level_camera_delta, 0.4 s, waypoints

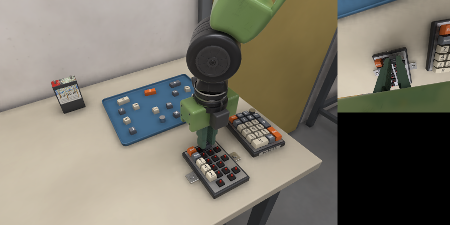R 65 426 379, -1 100 0, 88 1 47, 14. Base. Camera 452, -3 65 76, 100 5 0

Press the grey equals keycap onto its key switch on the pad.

R500502500500500499510 B500500500
